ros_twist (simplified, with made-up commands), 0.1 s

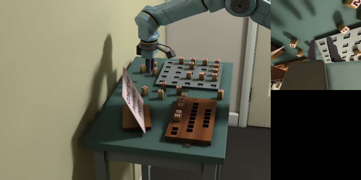R 725 -20 884, 4 -3 -100, -12 -99 3, 27. Camera 405 1307 1516, 24 -85 -47, -97 -25 -4

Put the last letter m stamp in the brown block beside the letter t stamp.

twist: {linear: {x: 0.106, y: -0.187, z: -0.002}, angular: {x: 0.00, y: -0.08, z: -1.19}}
gripper: {position: 0.027}
